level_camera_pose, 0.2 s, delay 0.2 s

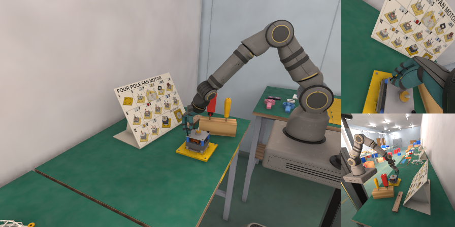R 83 474 896, 2 98 -21, -52 19 83, 4, tips 13 32 104, 20 48 105, 5 49 105. Base. Camera 577, 0 40 92, 100 -1 0
R521619474502598479448519583004t500500500i500500500m500500500 B500500500

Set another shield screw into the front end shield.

R521619474502598479448519583001t501502499i499499500m500500501
